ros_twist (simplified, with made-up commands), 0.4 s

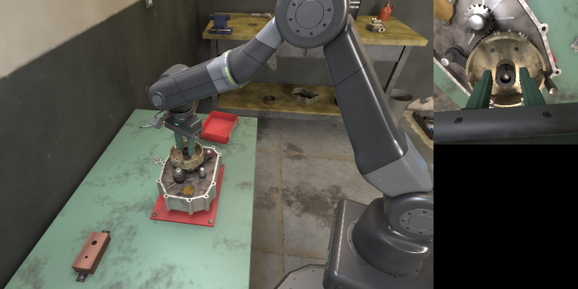R 637 -33 152, 0 0 -100, 98 -20 0, 35. Camera 278 477 676, 34 -69 -64, -90 -43 -1

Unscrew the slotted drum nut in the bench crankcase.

twist: {linear: {x: 0.000, y: 0.000, z: 0.001}, angular: {x: -0.02, y: -0.01, z: -1.98}}
gripper: {position: 0.035}
